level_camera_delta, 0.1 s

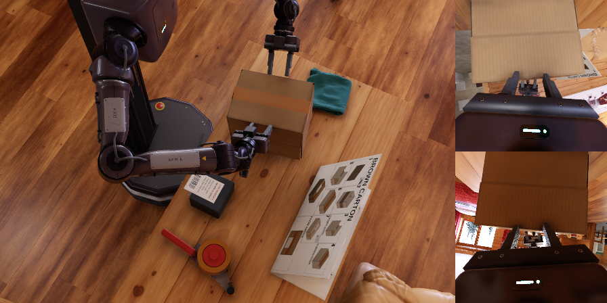R 110 1410 737, 38 52 77, -92 27 27, 50. L 177 1410 952, -12 51 -85, 92 -27 -29, 50. Base. Camera 1624, 0 91 42, 100 0 0

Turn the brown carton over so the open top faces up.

R503503506503501506499 L497503493501499507500 B500500500
